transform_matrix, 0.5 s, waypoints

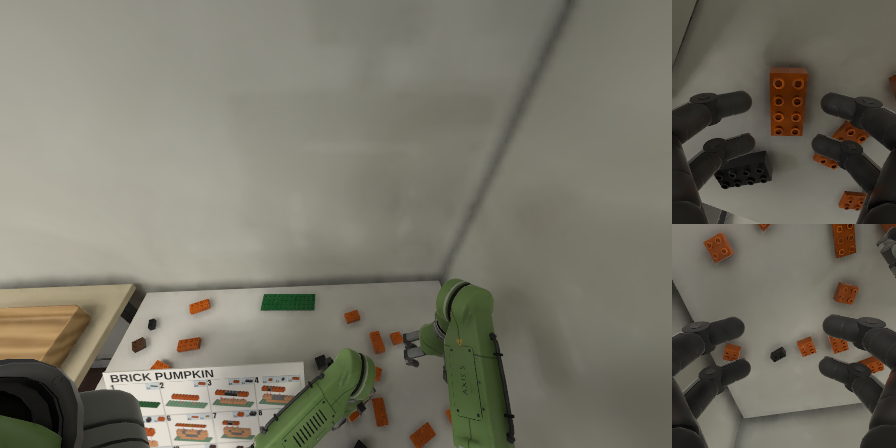R 381 -183 937, 0 0 -100, 0 100 0, 55, tips 18 -35 135, 18 35 135, -18 35 135, -18 -35 135. L 295 1 782, 0 0 -100, 69 -72 0, 48, tips 18 33 136, 18 -31 135, -18 -30 134, -18 31 135. Base. Camera 113 10 1612, 72 9 -69, 13 -99 0
right matrix: -1.000 0.000 0.001 0.381 0.000 1.000 0.001 -0.183 -0.001 0.001 -1.000 0.937; gripper: 0.055; thumb: 0.018 -0.035 0.135; index: 0.018 0.035 0.135; middle: -0.018 0.035 0.135; ring: -0.018 -0.035 0.135
left matrix: 0.723 0.691 0.000 0.295 0.691 -0.723 0.003 0.001 0.002 -0.003 -1.000 0.782; gripper: 0.048; thumb: 0.018 0.033 0.136; index: 0.018 -0.031 0.135; middle: -0.018 -0.030 0.134; ring: -0.018 0.031 0.135
base: 0.000 0.000 0.000

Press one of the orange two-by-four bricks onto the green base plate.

right matrix: -1.000 0.000 0.001 0.381 0.000 1.000 0.000 -0.183 -0.001 0.000 -1.000 0.937; index: 0.018 0.036 0.136; middle: -0.018 0.036 0.136; ring: -0.018 -0.036 0.136
left matrix: 0.723 0.691 0.000 0.297 0.691 -0.723 0.003 -0.001 0.002 -0.003 -1.000 0.751; gripper: 0.032; thumb: 0.018 0.021 0.131; index: 0.018 -0.023 0.131; middle: -0.018 -0.023 0.131; ring: -0.018 0.023 0.131
